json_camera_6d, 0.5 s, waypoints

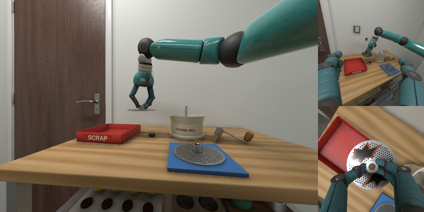R -81 -6 491, -15 93 33, 87 -3 49, 19, tips 0 -17 145, 12 18 146, -12 18 146. L -308 -177 145, 59 7 81, 81 -8 -58, 126, tips 0 75 145, 12 -74 147, -12 -74 147. Base. Head -25 0. Camera 141, 0 -100 0
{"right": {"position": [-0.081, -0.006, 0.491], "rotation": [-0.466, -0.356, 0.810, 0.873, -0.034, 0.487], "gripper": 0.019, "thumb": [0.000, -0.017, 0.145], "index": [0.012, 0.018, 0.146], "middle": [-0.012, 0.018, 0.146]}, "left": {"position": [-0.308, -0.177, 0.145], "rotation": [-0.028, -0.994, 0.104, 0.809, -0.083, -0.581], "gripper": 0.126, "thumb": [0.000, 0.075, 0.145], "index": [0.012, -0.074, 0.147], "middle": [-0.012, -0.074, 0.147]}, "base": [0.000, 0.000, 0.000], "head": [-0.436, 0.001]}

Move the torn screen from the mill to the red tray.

{"right": {"position": [-0.197, 0.042, 0.486], "rotation": [-0.606, -0.346, 0.716, 0.771, -0.033, 0.637], "gripper": 0.004, "thumb": [0.000, 0.001, 0.137], "index": [0.012, 0.005, 0.141], "middle": [-0.012, 0.002, 0.140]}, "left": {"position": [-0.308, -0.177, 0.145], "rotation": [-0.028, -0.994, 0.103, 0.809, -0.083, -0.582], "gripper": 0.126, "thumb": [0.000, 0.075, 0.145], "index": [0.012, -0.074, 0.147], "middle": [-0.012, -0.074, 0.147]}, "base": [0.000, 0.000, 0.000], "head": [-0.436, 0.000]}
